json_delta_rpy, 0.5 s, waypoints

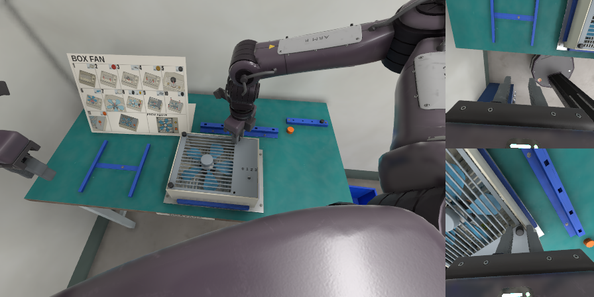R 468 -195 118, 0 0 -100, 58 -82 0, 25. L 397 283 297, 0 0 -100, -42 -91 -1, 33. Base. Camera 121 -21 652, 50 -17 -85, -32 -95 0

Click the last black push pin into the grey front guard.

{"right": {"position": {"x": 1.5, "y": -18.0, "z": 24.9}, "rotation": {"roll": -0.1, "pitch": 0.1, "yaw": -0.3}}, "left": {"position": {"x": 0.3, "y": 0.0, "z": -0.4}}, "base": {"forward": -0.2, "left": 0.2, "turn_left": 0.0}}
